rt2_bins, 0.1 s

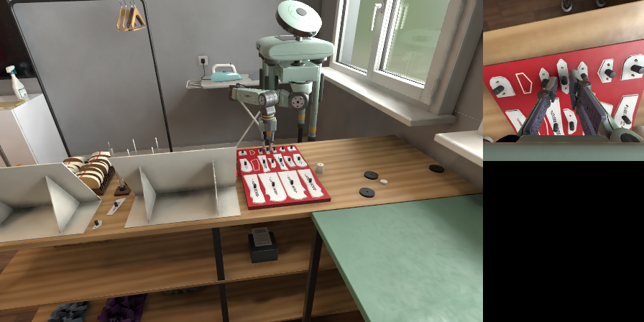R 469 -220 50, 0 0 -100, 12 99 0, 21. Base. Camera 1706 -427 666, -87 5 -49, 8 100 -4

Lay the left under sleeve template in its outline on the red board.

0 127 128 141 128 128 128 195 128 128 128
